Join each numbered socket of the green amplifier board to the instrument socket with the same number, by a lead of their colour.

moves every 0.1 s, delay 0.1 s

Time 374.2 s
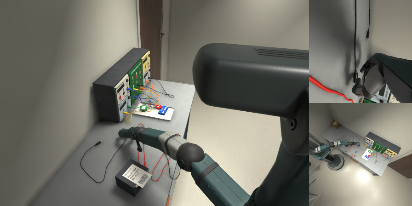C536 R460712463511568572401500515011t517528606i517566608m507543574e532637359

R500509500
R500506500500500500500
hold
Rt501505500i501495500
hold
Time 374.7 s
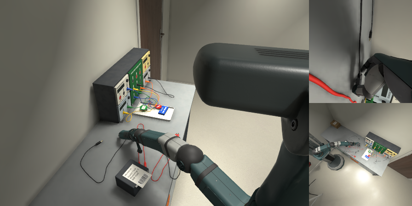C536 R460715463511568572401500515011t517528606i517566608m507543574e532640359

R501503500i501495500
Ri500495500
Ri500495500
Rt500502500i500495500
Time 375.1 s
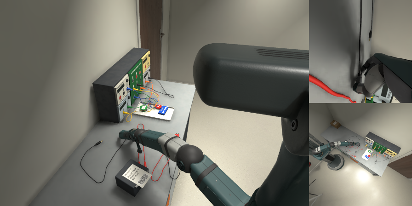C536 R459715463511568572401500515004t517533606i518561608m507543574e532640359

Rt500501500i500497500
Rt501502498i501497498
R501504500t501505497i501494497m500500497
Rt502508496i502491495
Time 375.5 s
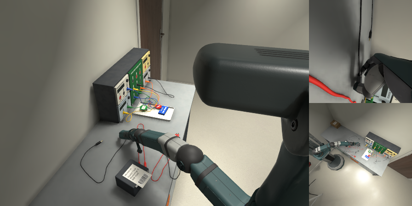C536 R459715463511568572401500515002t517533606i518559608m507543574e532640359

Rt501508496m500500497
Rt501509496i501491496m500500497
Ri501491496m500500497
Rm500500497
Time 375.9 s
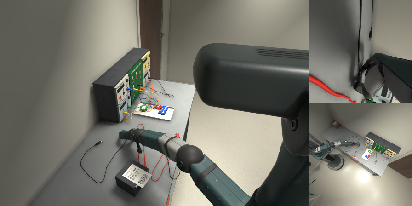C536 R459715463511568572401500515001t517534606i518558607m507543570e532640359

Rm500500497
hold
Rm500500497
R501502500
R501495500
R501485500m500501498
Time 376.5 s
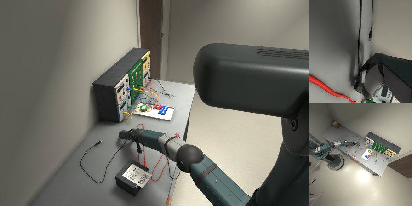C536 R459715463511568572401500515001t517534606i518558607m507543565e532640359

R501471499t502508496i502492496
R502462497t501505498i501495498
R506459493t501504498i501496498m500501499
R511458488
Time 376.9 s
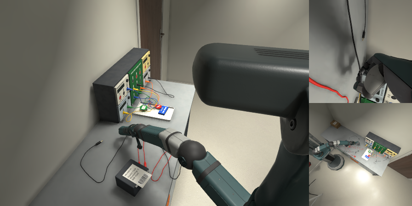C536 R460704462511568572401500515002t518534606i519557608m507544563e533631358

R516457481
R520457476t501505497i501495498
R521458472500499499500t501506497i501494497
R520459469500498497500t501508496i501493496
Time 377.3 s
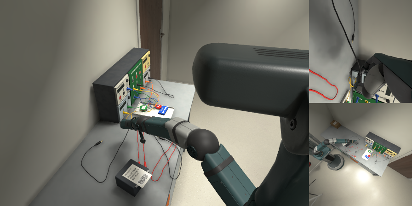C536 R466685454511568573401500515002t518534606i519557608m507545562e538611351

R515463463502494493500i501492496
R508467458504489488500t501510495i501491495
R498477456506483483500
R491487456507479480500
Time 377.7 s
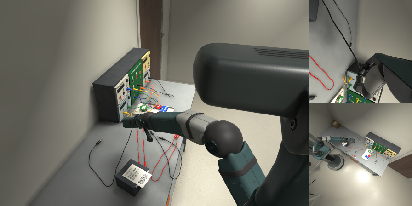C536 R472669438510564576401509505002t518534606i518557608m507545562e546592337

R486495459508477480500
R483499462508477481500
R484502466507479483500
R486502471506481485500
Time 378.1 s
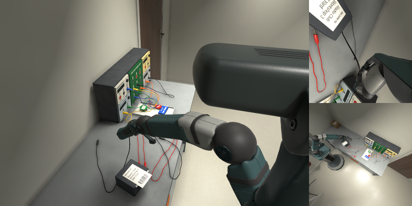C536 R466665421500552585411539476002t518534606i518557608m507545562e547586328

R490501479505486489500t501507496i501494497
R493500486503490493500t501504498i501496499
R496500492502495497500
hold
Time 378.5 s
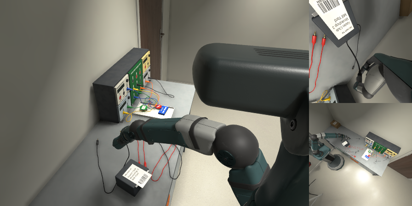C536 R462665411489546588426556461002t518534606i518557608m507545562e546585325

hold
hold
B501500500
B505500500
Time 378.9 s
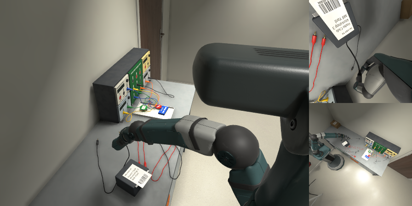C536 R461665411488546588427556461002t518534606i519557608m507545562e546584324

B511500500
B518500499
B524500499
B530500498
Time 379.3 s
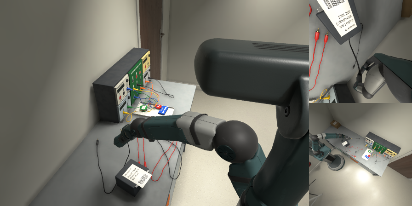C536 R463665416488546588427556461002t518534606i519557608m507545562e547584329

B536500498
B541500498
B545500498
B550500498
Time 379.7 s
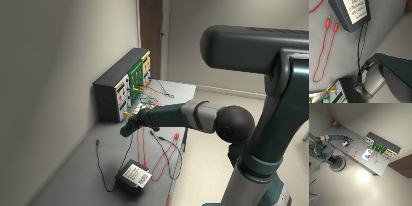C536 R468665433488546588427556461002t518534606i519557608m507545562e552584344

B555500497
B559500497
B561500497
B565500497
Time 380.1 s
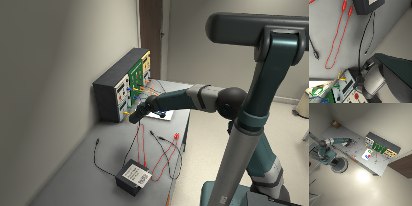C536 R476665457489546588426556462002t518534606i519557608m507545562e559584367

B568500497
B570500497
B570500497
R500499499 B572500497
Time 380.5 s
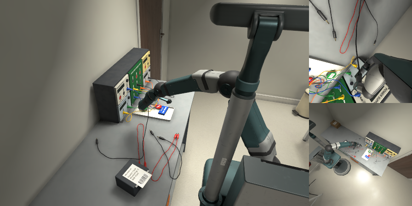C536 R486665487490546588426556462002t518534606i519557608m507545562e568584395

B573500497
B572499496
B572499496
B571500499
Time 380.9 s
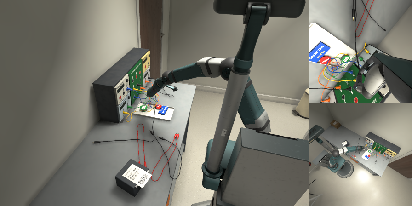C536 R497665519491546588426556463002t518534606i519557608m507545562e578584426

B569500500
B566500497
B564500497
B562500497
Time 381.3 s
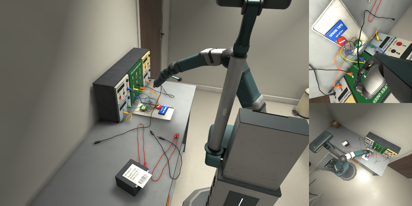C536 R507665548491546589425556464002t518534606i519557608m507545562e587584455

B558500497
B554500497
B549500498
B544500498
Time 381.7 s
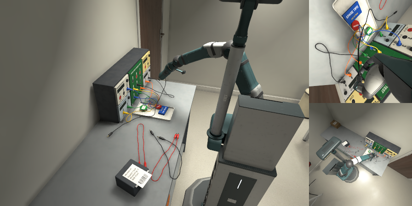C536 R516665573492546589425556464002t518534606i519557608m507545562e596584480

B539500498
B534500499
B528500499
B523500499
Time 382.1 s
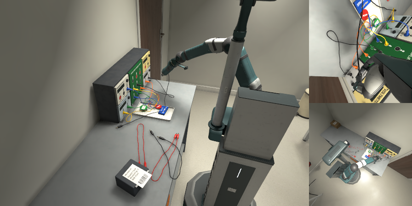C536 R522665589492546589425556465002t518534606i519557608m507545562e602584497

B517500499
B510500500
B504500500
hold
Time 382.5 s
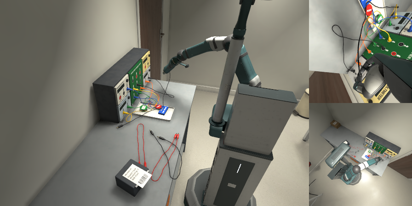C536 R524665595493546589425556465002t518534606i519557608m507545562e604584504

hold
hold
R495503496501496497500
R488507492503491493500
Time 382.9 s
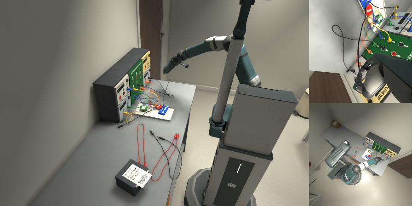C536 R524665595492546589425556464002t518534606i519557608m507545562e605584504

R479511487505485490500
R473515483507479487500
R468518480509475484500i500496498
R465519478509473483500t501505497i501495497
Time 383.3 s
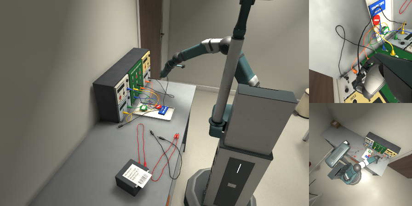C536 R513670589476540588448571453002t518534606i519557608m507545562e600587505

R464519479509473484500t501506497i501494496
R465518481508475486500t501507496i502493496
R468516486506480489500t500509496i501492496
R471514492504486493500t501510495i502491495
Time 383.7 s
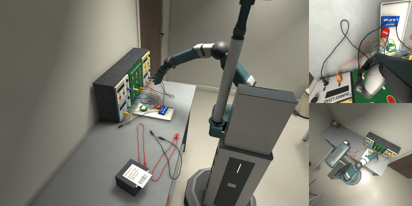C536 R497679580452538579485585450002t518534606i519557608m507545562e590595506

R472513498502492497500i501491495
R474511503500496499500t501508496i501492496
R479509504t501505498i500495498
R484506504t500504498i500496498
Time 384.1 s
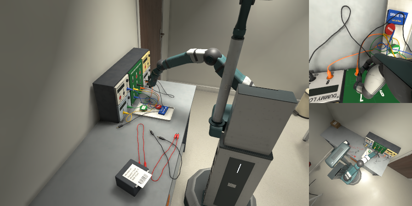C536 R485684580446539574495587451002t518534606i519557608m507545562e582604508

R492502502
R497500501
R500500500t501504498
hold
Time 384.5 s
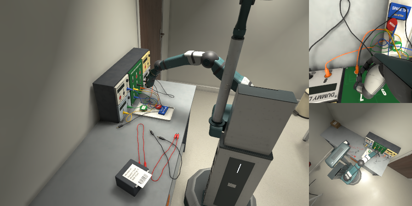C536 R482685581446539574495587451002t518534606i518557608m507545562e579609510

hold
hold
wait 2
R501499500
hold
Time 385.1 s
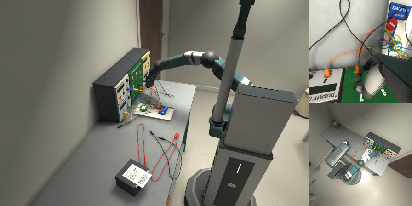C536 R482685581446539574495587451002t518534606i518557608m507545562e579609510

hold
hold
R496500502
R492499503500501501500
R491500503
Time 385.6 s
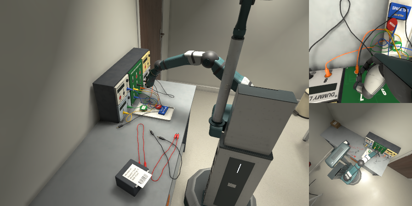C536 R481685582446539574495587451002t518534606i518557608m507545562e578610510

R493499502
R496500501500500500500t500505498i501495498
hold
hold
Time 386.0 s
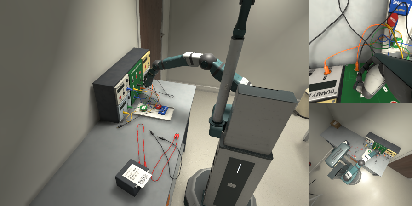C536 R478685583446539575494587450002t518534606i518557608m507545562e576613511

hold
hold
R497499501t500507496i501493496m500500501
R494499502t500508496i501492496
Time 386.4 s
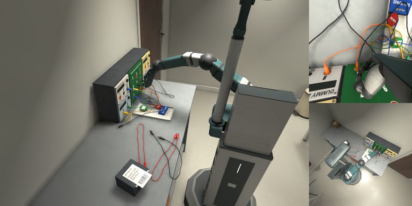C536 R478685583446539575494587450002t518534606i519557608m507545562e576613511

R493500502t501509495i502491495
R493500502t501511495i502489494
R495500502t501513494i503488493
Rt501514493i503486492m500500499
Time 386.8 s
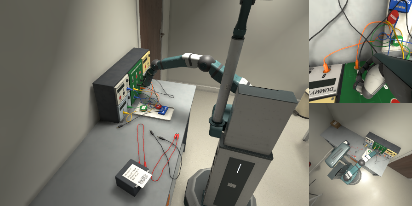C536 R476685583446539575494586450002t519534606i518557608m507545563e575616511

Rt500516492i503485491
Rt501518490i504484490
hold
hold
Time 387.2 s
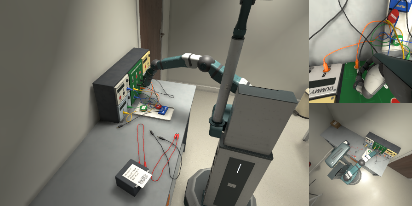C536 R475685583446539575494587450002t519534606i518557608m507545562e575616511

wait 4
Rt500516491
Rt500512493i502489493m500499503
Rt499503499i500499498m500498507
Rt498496500i499506500m499500508
Rt498495501i499507500m499500509
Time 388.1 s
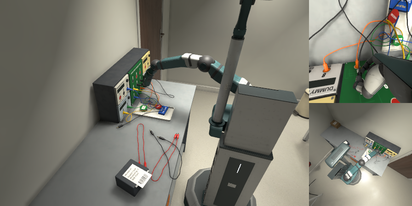C536 R475685583446539575494587450001t519534606i518558607m507543567e575616511

Rt498494501i499507500
Rt500497500
Rt500499500i500501500m500500502
Ri500499500m500500501
R503500499t500501500
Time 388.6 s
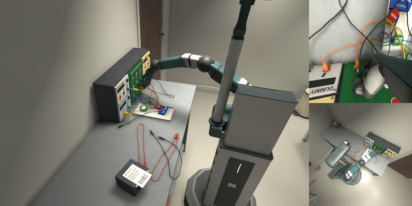C536 R475685584446539575494587450010t517529607i518565607m506544574e575617512

R506500498i500499500
R509500498
R510500498
R508500498
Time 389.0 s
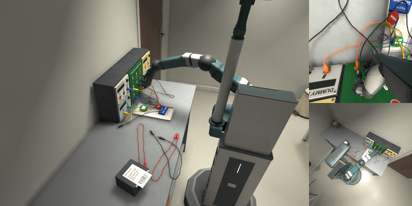C536 R477685583446539575494587450009t517530607i518565608m506544575e576614511

R505500499
R503500500
hold
hold
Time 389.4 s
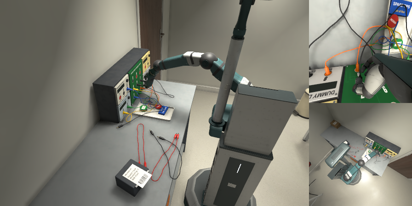C536 R480685582446539575494587451009t517530607i518565608m506544575e577611510

Rt500504500i500495500
hold
Rt500504500
Ri501495500
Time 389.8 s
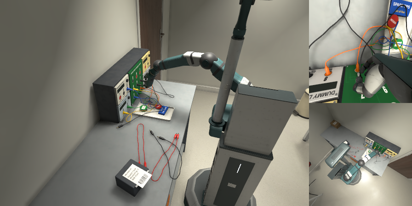C536 R480685583446539575494587451004t517533607i518561608m506544575e577611510

Rt500502500i501495500
Ri501495500
Rt500502500i500495500
Rt500503500i500495500
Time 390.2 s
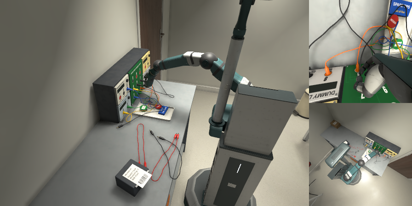C536 R480685582446539575494587451000t517535607i519556608m506544575e577611510

Ri500495499
Rt500499499i500499499
Rt501504497i501494497m500500498
Rt501509494i502490494m500500497
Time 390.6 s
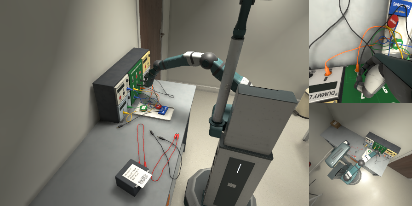C536 R480685582446539575494587451000t517536607i519554608m506544575e577611510

Rt502512494i503488493m500500497
R499500500m500500497
R498500500t501510495i502491494m500500497
R495499501t500506497i501494497m500500497
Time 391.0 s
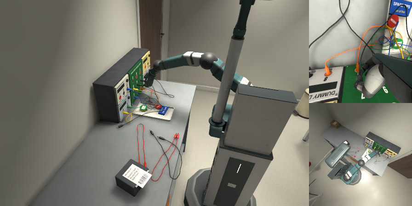C536 R480686583446539575494587450000t518537606i519551607m506544571e577612511

R493499502t500507496i501493496m500500497
R491499502t501509496i502492495m500500497
R489499503t501510496i502491495m500500497
R491499503t501511495i502490494m500500497
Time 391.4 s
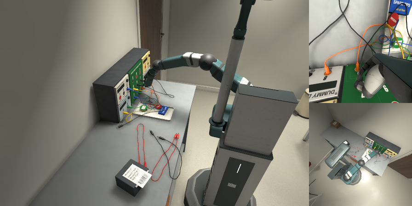C536 R478686583446539575494586450000t519537605i519551607m506544567e576614511

R491498502m500500497
hold
R492498502m500501498
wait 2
R494498502t499509497i501492496m500500501
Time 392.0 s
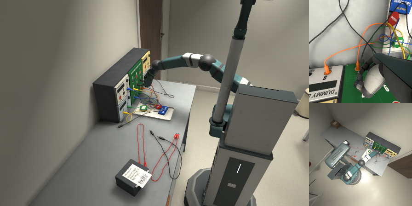C536 R478686583446539575494586450000t519538604i520551606m506545563e576615511

R496499501t499502500i500500499m500499505
R498499501500500500500t498495502i498510501m500501507
R499500501t498491504i498513502m500499509
R502500500t498490504i498512501m500499507
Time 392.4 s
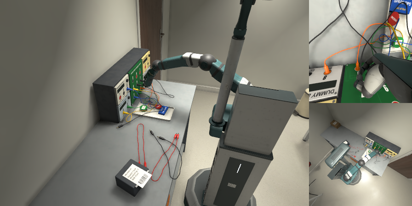C536 R478686583446539575493587450000t520537604i520554606m506544567e576614511

R505498500t497491504
R511493496t497493501i500502500m500500502
R517487491t499499499i500499500
R523480488499501500500t500502498
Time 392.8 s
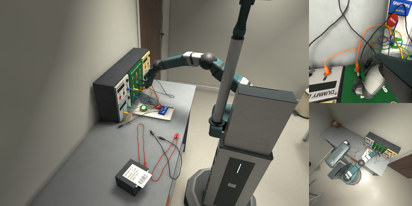C536 R480685582446539575494587450012t517527608i518566608m506543574e578611510

R528477485498504502500t501506499i500495500
R528480473494512507500
R525484459488520512500i500495500
R519490453485523515500t500502500i501495500
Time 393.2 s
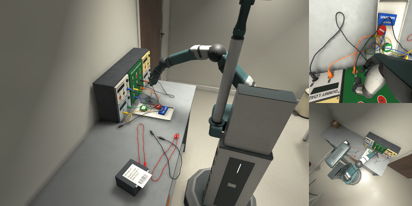C536 R491676574451539578485584448007t518531606i518562608m506543574e587596504

R514495454483523516500t500502500i501495500
R511496458483522516500t500502500i501495500
R509496461484519514500t500503500i500495500
R507497470488514510500t500503500i500495500
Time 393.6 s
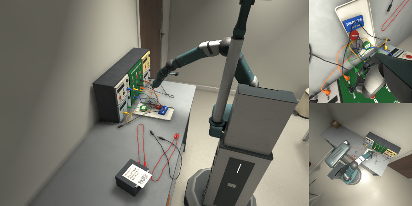C536 R499673555468548581447562442001t518534606i519556608m506543574e596584493

R505499481492509507500t500503500i500496500
R502500490496504503500t500503500
Rt500503500
R499500499499500500500t500504500
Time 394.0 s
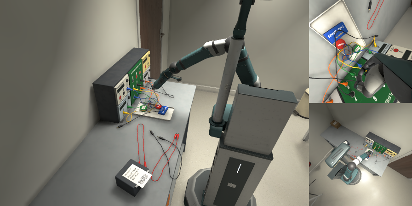C536 R502673546474556579432548444000t518537607i519552608m506543574e600581489

Rt500505500
R500500500500500500500t500502499
Rt500502498i501497498m500500499 B501500500
Rm500500497 B508500501
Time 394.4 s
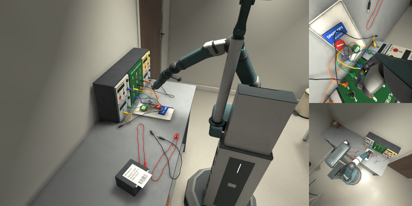C536 R501673545474556579432547444000t518540607i519552609m506543574e600581489

B521500502
Rm500500497 B536500505
Rm500500497 B548500507
B555500508
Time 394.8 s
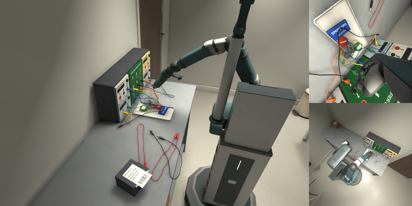C536 R503672553474556579433548444000t518540606i520551608m506543571e603581497

Rm500500498 B557500508
B555500508
B549500507
B538500506
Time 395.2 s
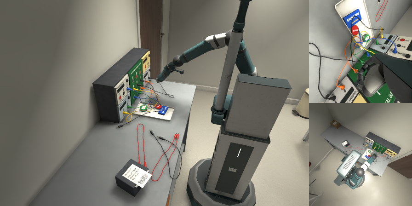C536 R509673573472556578434547442000t518540606i520551608m506544569e609581520

B524500504
B510500503
R500499498i500498499 B501500508
Rt500501499 B499500520
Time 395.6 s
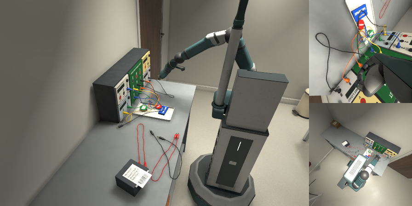C536 R511673583471556577435547441000t518540606i520551608m506544568e612581530

B500500534
R500500500 B500500548
B500500559
B500500567
